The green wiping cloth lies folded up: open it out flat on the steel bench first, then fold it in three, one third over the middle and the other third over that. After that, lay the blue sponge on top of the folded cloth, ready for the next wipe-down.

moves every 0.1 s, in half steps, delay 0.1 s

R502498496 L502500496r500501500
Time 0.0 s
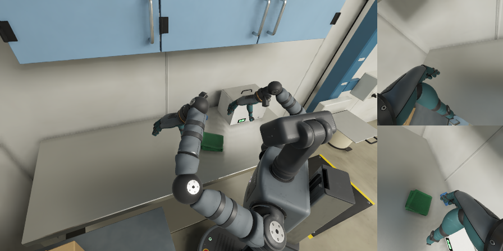C543 R578659446500600500408500539096t515488623i521606624m504606625r487607622l472604602e653650429 L492643389500600500592500461096t515512623i521394624m504394625r487393622l472396602e507618316

R496504495500506500500t500506501i500494501m500494500r500494500l500496502 L500504487t500494501i500506501m500506500r500506500l500504502
R482510495500514500500t500511501i500489501m500488500r500488500l500491504 L498510474500502500500t500489501i500511501m500512500r500512500l500509504
R474514493500518500500t500511501i500488501m500488500r500488500 L494516463t500489501i500512501m500512500r500512500
R472516493500520500500t500512500i500488500m500488500r500488500 L493518461500502500500t500488500i500512500m500512500r500512500
R472518493502522501500t500512500i500489500m500488500r500488500l501495503 L494518459500504500500t500488500i500511500m500512500r500512500l501505503
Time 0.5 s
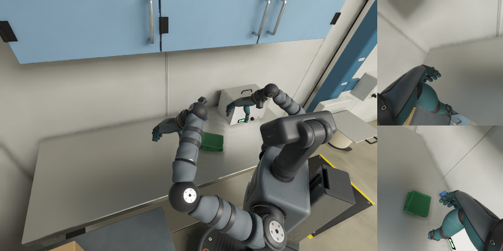C543 R573662445500600500414501551077t515500624i521592626m504593625r488593622l472596606e651648431 L490646383500600500592500460077t515499624i521408626m504407625r488407622l472404606e504621309

R472518493502522501500t500512500i500489500m500488500r500488500l501491503 L494518459t500488500i500511500m500512500r500512500l501509503
R472518493500522500500t500513500i500489500m500488500r500488500l501486503 L494518459500502500500t500487500i500511500m500512500r500512500l501514503
R472516493500522500500t500511500i500488500m500488500r500488500l500484501 L494518459500504500500t500489500i500512500m500512500r500512500l500516501
R472516493500524500500t500510500i500490500m500490500r500494500l500488500 L494518459t500490500i500512500m500512500r500512500l500512500
R471518494500524500500t500502500i500494500m500495500r500495500l500496500 L494518459500502500500t500491500i500506500m500505500r500505500l500510500
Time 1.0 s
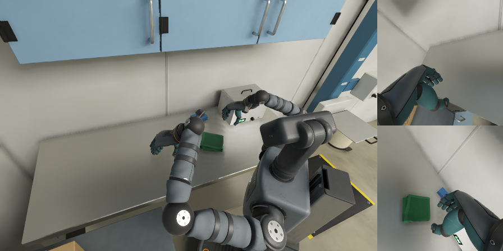C543 R565667444500600500427500568041t515518624i521574626m504574625r488575622l473577609e644645437 L488652372500600500590500457041t515482624i521426626m504426625r488426622l473423609e502626298

R473518495500522500500t500502500m500497500r500497500l500497500 L493518461500502500500t500498500i500504500m500505500r500504500l500505500
R474516493502522501500t500499500i500499500m500499500 L493518461500504500500t500497500m500502500
R472516493502524501500t500504499i500497499m500498499 L494516459i500503500
R472518493499524502500t500502500i500499500m500499500 L494518459500502500500t500493499i500505499m500502499e505510460
R472518493500524500500t500504500i500498500m500499500 L494518459500502500500t500498500i500501500m500501500
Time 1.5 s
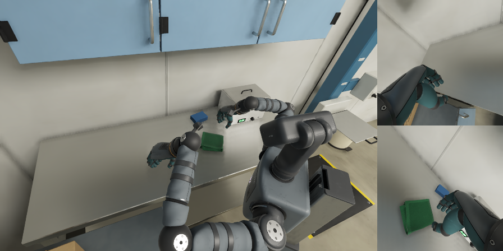C543 R556673443500600500444500583034t515521624i521570625m504571625r488572622l473574609e631645446 L486657361500600500589500455030t515476624i521432625m504431625r488430622l473428609e502630286

R472516493500522500500t500507499i500497500m500498500 L494518459500502500500i500499500
R471518494500522500500t500501500i500501500m500501500 L494520459500504500500t500502500m500499500
R474520493500524500500m500501500 L494520459
R472520493500522500500t500497501 L494520459500502500500t500501500
R472520493500522500500e438510511 L493520456500502500500
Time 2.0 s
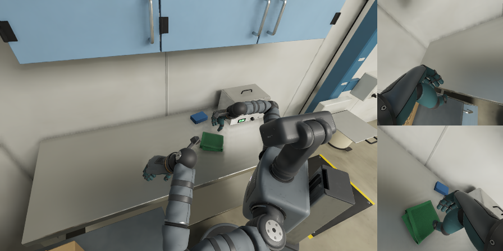C543 R548678442500600499464501593033t515523624i521571625m504571625r488572622l473574609e613649451 L484663351500600500588500452030t515475624i521431625m504430625r488430622l473428609e504635274

R472522493500522500500t500499500 L493522456500504500500
R471524494500522500500 L493524456
R473528495502522501500 L492528453500502500500
R473528495502522501500 L492532451500502500500
R478540495500518500500 L493544447500502500500
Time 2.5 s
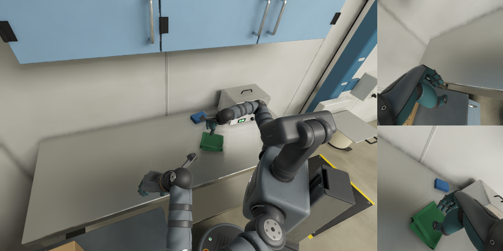C543 R540686441500600500485500599034t515522624i521571625m504571625r488572622l473574609e599648452 L481670338500600500587501450030t515476624i521431625m504430625r488430622l473428609e510641261

R484556496500514500500e471504499 L493556444
R491556495500508500500e483504498 L493556452500502500500
R498542499 L496546464
R503526499 L499528479
R503510499
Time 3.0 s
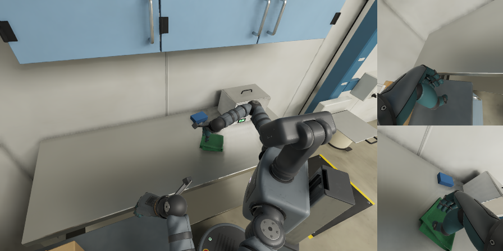C543 R537698440500600500491500600034t515522624i521571625m504571625r488572622l473574609e596650452 L479683327500600500586500449030t515476624i521431625m504430625r488430622l473428609e519647250

L500500500
hold
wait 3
R503498499 L504498497
hold
hold
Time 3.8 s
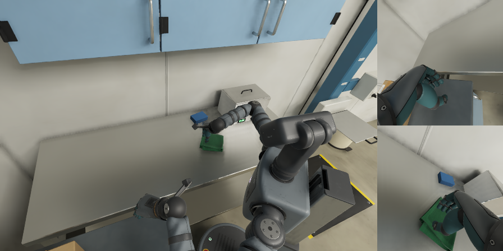C543 R537698440500600500491501600034t515522624i521571625m504571625r488572622l473574609e596651452 L479683327500600500586500449030t515476624i521431625m504430625r488430622l473428609e519647250

R504502497
R505514496500502500500
R506530492
R507542490
R506546492500502500500
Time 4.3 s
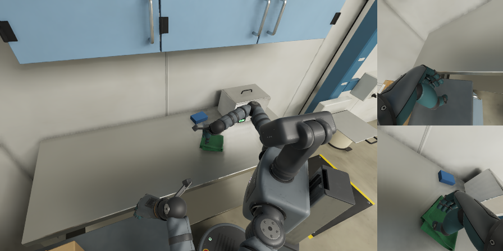C543 R538703439500600500492501600034t515522624i521571625m504571625r488572622l473574609e595653452 L479683327500600500586500449030t515476624i521431625m504430625r488430622l473428609e519647250

R505540496
R504532497
R503518499
hold
Rm500501501
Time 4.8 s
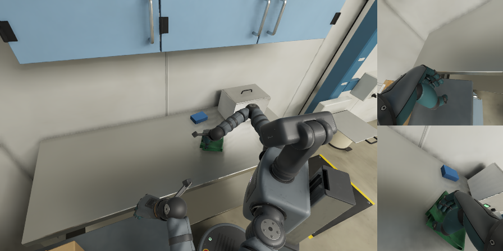C543 R539710439499600501493499600033t515522624i521571625m504571624r488572622l473574609e595655452 L479683327500600500586501449030t515476624i521431625m504430625r488430622l473428609e519647250

hold
hold
R502504496498500499500i500501501m500502502
R503498495500500500500
R502492496503498499500
R502488496504498500500i500501500
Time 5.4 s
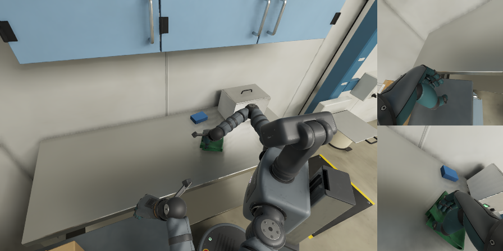C543 R539709438500600502493498600034t515522624i521571626m504572626r488572622l473574609e594655452 L479683327500600500586500449030t515476624i521431625m504430625r488430622l473428609e519647250

hold
R503496499
Rm500500499
Rt500505500i500494500m500493499r500495500l500495500
hold
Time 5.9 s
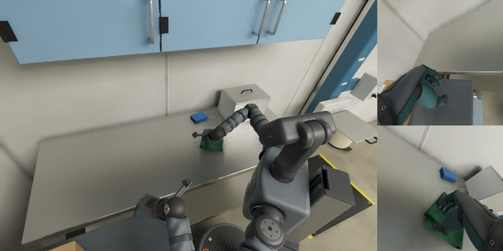C543 R538708438500600504493496600035t515522624i521572626m504572626r488572622l473574609e593655452 L479683327500600500586500449030t515476624i521431625m504430625r488430622l473428609e519647250

Ri500493500r500495500l500495500
Rt500504500i500493500m500495500r500495500l500495500
Rt500504500i500493500m500495500r500495500l500495500
Rt500504500i500493499m500495500r500495500l500495500
Rt500504500i500493499m500495500r500495500l500495500
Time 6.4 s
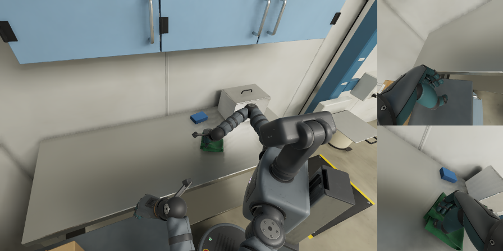C543 R538708438500600504493496600018t515529624i521561626m504562625r488564622l472566609e593655452 L479683327500600500586500449030t515476624i521431625m504430625r488430622l473428609e519647250

Rt500504500i500493500m500495500r500495500l500495500
Rt500504500i500495500m500495500r500494500l500495500
Rt500505500i500494500m500494500r500494500l500495500
Rt500505500i500493499m500494500r500494500l500495500
Rt500506500m500494500r500494500l500495500
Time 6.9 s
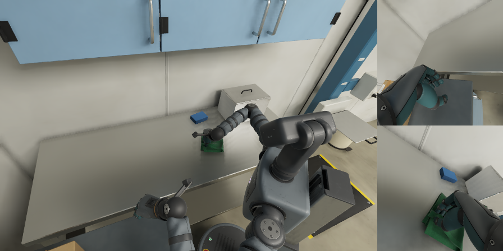C543 R539708438500600504493496600006t515534625i521554626m504555626r487555622l472558609e593655452 L479683327500600500586500449030t515476624i521431625m504430625r488430622l473428609e519647250

Rt500507499i500493498m500494499r500494500l500494500
Rt500505499i500496499m500498499r500494500l501494500
Rt500511497i499492497m500497498l501495500
Rt501517495i499490496m500496498
Rt501520493i498488495m501494497
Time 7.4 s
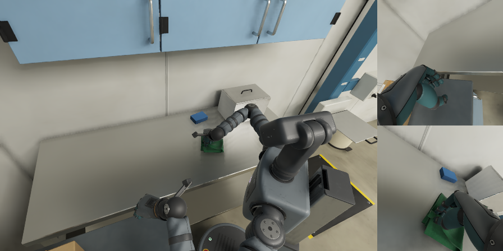C543 R539708438500600504493496600002t515534626i521552626m504551626r487547622l472550609e593655452 L479683327500600500586500449030t515476624i521431625m504430625r488430622l473428609e519647250

hold
R505490503
R512472506m500495498
R518458509i500488496
R518456509
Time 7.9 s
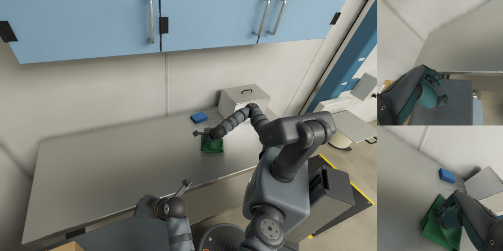C543 R540704439500600504493496600001t515536625i520552626m504551626r487547622l473549609e597653452 L479683327500600500586500449030t515476624i521431625m504430625r488430622l473428609e519647250

R514468507
R507484504
hold
hold
hold
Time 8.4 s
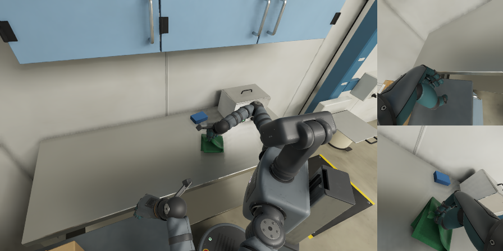C543 R542698441500600504493496600001t515535625i521551626m504550626r487547622l473549609e599651452 L479683327500600500586500449030t515476624i521431625m504430625r488430622l473428609e519647250

R492484489502492501500
R481464475501482503500
R472448463501472503500e474470498 Le501500503
R467438458503466504500e471450494
R465432455503464504500e474442493
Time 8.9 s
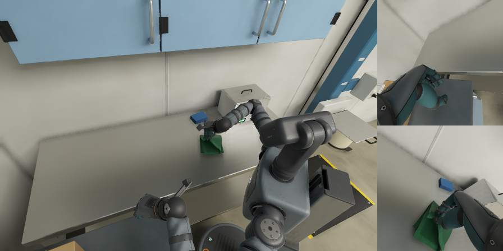C543 R536687434497600505473494596000t516535625i521551626m504550626r487547622l473549609e594645452 L479683327500600500586500449030t515476624i521431625m504430625r488430622l473428609e519647250

R466432453501462503500e476446490
R465434455503462504500e480450490
R464434457503464504500e481452488
R466434458501464503500e482462486
R465436455501462503500e480472487
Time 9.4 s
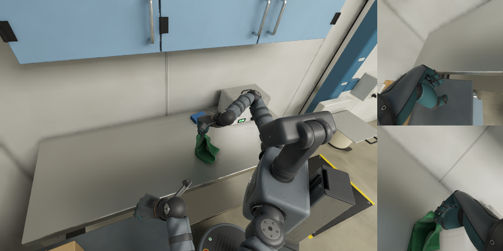C543 R525669421492600505442491581000t516535625i521551626m504550626r487547622l473549609e588631449 L479683327500600500586500449030t515476624i521431625m504430625r488430622l473428609e519647250

R464438452503462504500e476472485
R462440451502464505500
R462442451502464505500
R459444452502462505500
R460450450503462504500
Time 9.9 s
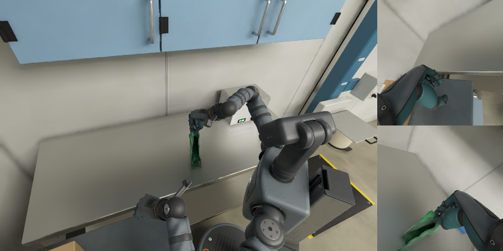C543 R513652408487599504417487554000t517535625i521551626m504549625r487547622l473549609e581624444 L479683327500600500586500449030t515476624i521431625m504430625r488430622l473428609e519647250

R459452449503464504500
R459454449502464505500
R459456448502462505500
R459460448503462504500
R457462449503464504500
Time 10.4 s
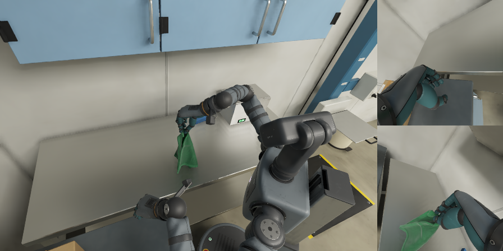C543 R501640393483599501404484521000t518535625i521552626m504549625r487547622l473549609e571620438 L479683327500600500586500449030t515476624i521431625m504430625r488430622l473428609e519647250

R457462449500464504500
R457462449500464504500
R459460449502462505500
R459462449502464505500
R465468455503470504500
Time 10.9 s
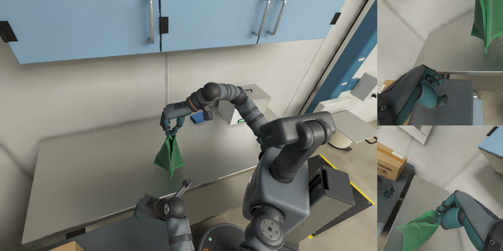C543 R487629379481598496403480486000t518535625i521552626m504549625r487547622l473549609e560618429 L479683327500600500586500449030t515476624i521431625m504430625r488430622l473428609e519647250

R474474467503476504500
R489484483501486503500 L504498502
hold
hold
R504500502
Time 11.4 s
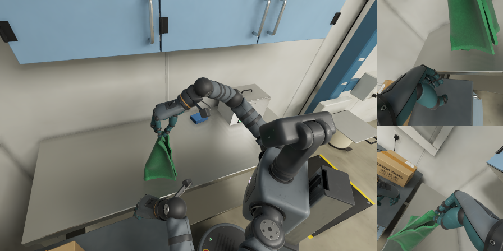C543 R483625374480598495405479475000t518535625i521552626m504549625r487547622l473549609e556617424 L479683327500600500586500449030t515476624i521431625m504430625r488430622l473428609e519647250

hold
hold
hold
hold
hold
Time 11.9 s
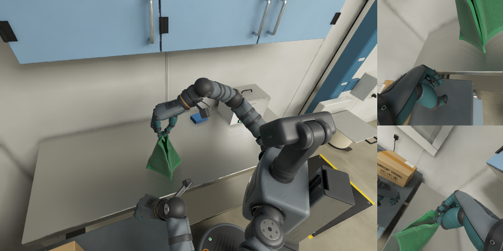C543 R483626374480598495405479475000t518535625i521552626m504548625r487547622l473549609e556617424 L479683327500600500586500449030t515476624i521431625m504430625r488430622l473428609e519647250

hold
hold
hold
hold
hold
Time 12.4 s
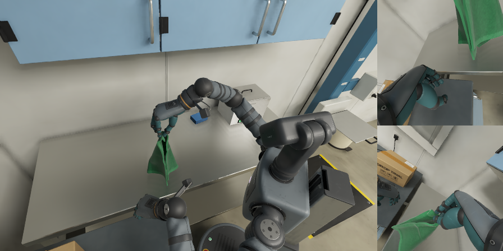C543 R483626374480598495405479475000t518535625i521552626m504548625r487547622l473549609e556617424 L479683327500600500586500449030t515476624i521431625m504430625r488430622l473428609e519647250

hold
hold
hold
hold
hold
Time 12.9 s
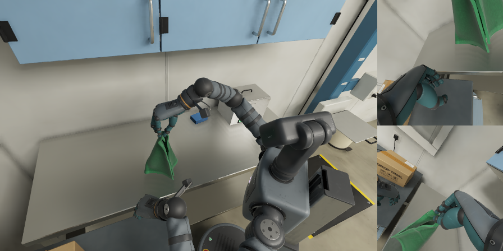C543 R483626374480598495405479475000t518535625i521552626m504548625r487547622l473549609e556617424 L479683327500600500586500449030t515476624i521431625m504430625r488430622l473428609e519647250

hold
hold
hold
hold
hold
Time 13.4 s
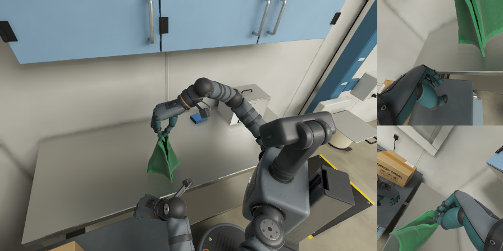C543 R483626374480598495405479475000t518535625i521552626m504548625r487547622l473549609e556617424 L479683327500600500586500449030t515476624i521431625m504430625r488430622l473428609e519647250

hold
hold
hold
hold
hold
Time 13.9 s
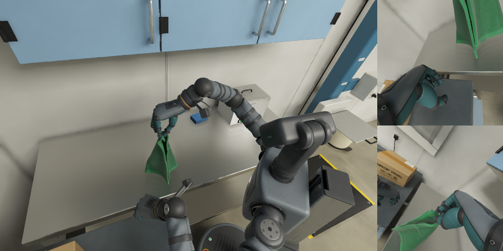C543 R483626374480598495405479475000t518535625i521552626m504548625r487547622l473549609e556617424 L479683327500600500586500449030t515476624i521431625m504430625r488430622l473428609e519647250

hold
hold
hold
hold
hold
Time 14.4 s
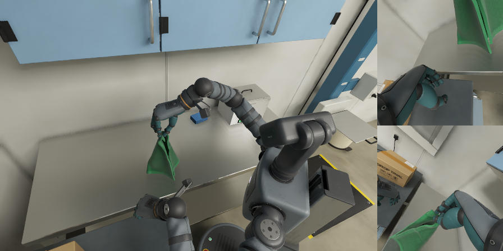C543 R483626374480598495405479475000t518535625i521552626m504548625r487547622l473549609e556617424 L479683327500600500586500449030t515476624i521431625m504430625r488430622l473428609e519647250

hold
hold
hold
hold
hold
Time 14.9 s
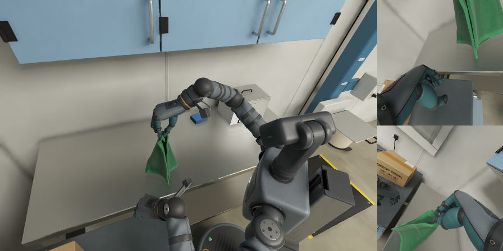C543 R483626374480598495405479475000t518535625i521552626m504548625r487547622l473549609e556617424 L479683327500600500586500449030t515476624i521431625m504430625r488430622l473428609e519647250

hold
hold
hold
hold
hold
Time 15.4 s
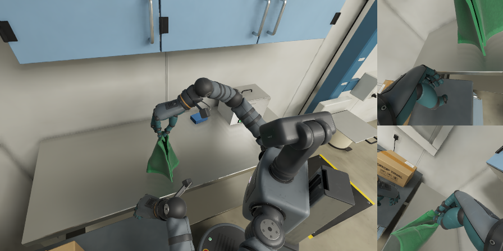C543 R483626374480598495405479475000t518535625i521552626m504548625r487547622l473549609e556617424 L479683327500600500586500449030t515476624i521431625m504430625r488430622l473428609e519647250

hold
hold
hold
hold
hold
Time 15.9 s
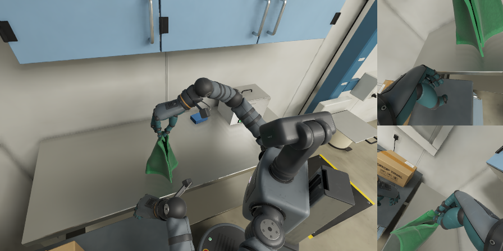C543 R483626374480598495405479475000t518535625i521552626m504548625r487547622l473549609e556617424 L479683327500600500586500449030t515476624i521431625m504430625r488430622l473428609e519647250

hold
hold
hold
hold
hold
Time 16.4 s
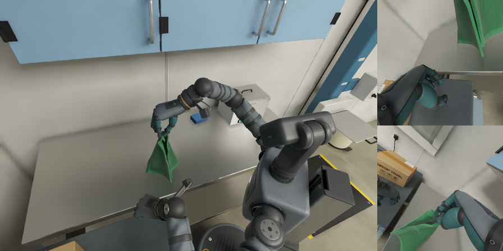C543 R483626374480598495405479475000t518535625i521552626m504548625r487547622l473549609e556617424 L479683327500600500586500449030t515476624i521431625m504430625r488430622l473428609e519647250

hold
hold
hold
hold
hold
